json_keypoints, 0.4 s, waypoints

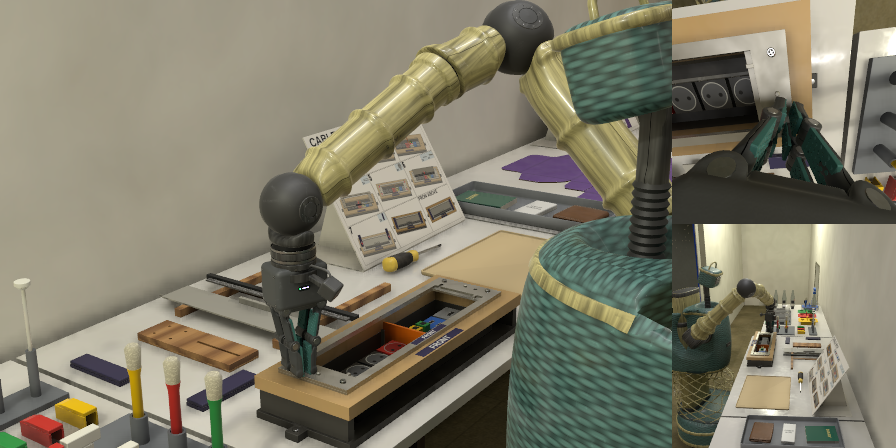R 436 252 94, -1 -1 -100, 13 99 -1, 7. Base. Camera -620 964 698, 77 -57 -30, -60 -80 -2
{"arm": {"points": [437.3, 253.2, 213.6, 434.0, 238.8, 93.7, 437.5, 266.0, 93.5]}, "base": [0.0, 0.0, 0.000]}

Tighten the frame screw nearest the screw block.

{"arm": {"points": [440.4, 258.0, 211.6, 433.0, 249.2, 91.7, 445.8, 265.1, 91.5]}, "base": [0.5, 0.1, -0.001]}
